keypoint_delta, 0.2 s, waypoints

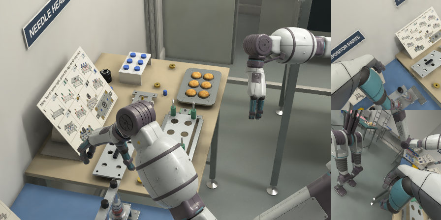R 316 1169 1395, -2 100 1, -18 1 -98, 36, tips 21 30 153, 34 86 154, 9 86 154. L -200 1047 1019, 1 100 0, 95 -1 -33, 119, tips 21 14 152, 30 -130 154, 6 -130 154. Base. Camera 1349, -2 64 77, 100 3 0

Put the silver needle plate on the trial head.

R500500499501500506498500497t500500500i500500500m500500500 L491550590497501496499499504 B500500500
